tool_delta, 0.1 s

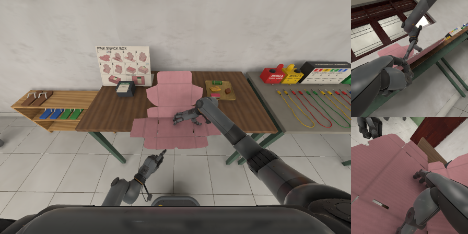R 77 647 457, -1 100 6, -100 -1 8, 96, tips 17 -37 106, 32 130 106, 6 132 107, -20 131 104. L -92 708 247, 39 64 66, -32 77 -56, 0, tips 35 -77 95, 30 -110 121, 6 -40 65, -13 -38 59. Base. Head 0 52. Camera 1425, 0 78 62, 100 0 0

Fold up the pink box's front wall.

R502499512501502500500t499500500i500499500m500498503r500500500 L491477496497500501500t500500500i500500500m500500500r500500500 B500500500
